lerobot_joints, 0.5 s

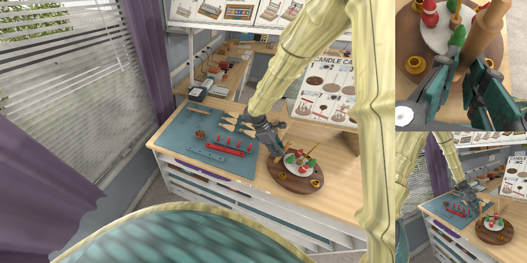R joints 138 -16 13 112 -45 -58 153, 628 -178 122, -10 -71 -70, -99 14 0, 17. Torso joints 670. Camera 125 30 660, 64 26 -72, 38 -93 0
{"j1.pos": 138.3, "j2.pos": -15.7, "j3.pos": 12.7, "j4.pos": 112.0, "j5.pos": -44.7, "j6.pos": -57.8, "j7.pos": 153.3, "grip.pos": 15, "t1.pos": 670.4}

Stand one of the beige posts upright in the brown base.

{"j1.pos": 137.3, "j2.pos": -16.3, "j3.pos": 12.3, "j4.pos": 111.8, "j5.pos": -44.7, "j6.pos": -57.0, "j7.pos": 153.8, "grip.pos": 6, "t1.pos": 670.4}
